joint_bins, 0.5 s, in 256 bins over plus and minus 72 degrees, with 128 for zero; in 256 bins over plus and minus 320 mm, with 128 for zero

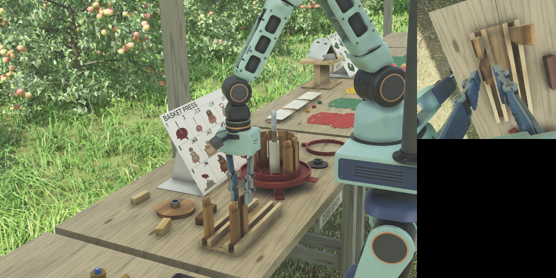R joints -46 25 -4 125 4 30 -51, 316 263 944, 0 1 -100, 100 0 0, 27. Torso joints 425. Base. Camera -276 1368 1509, 50 -81 -31, -86 -51 -6

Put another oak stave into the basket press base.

128 128 128 128 128 128 128 0 128 128 128 128
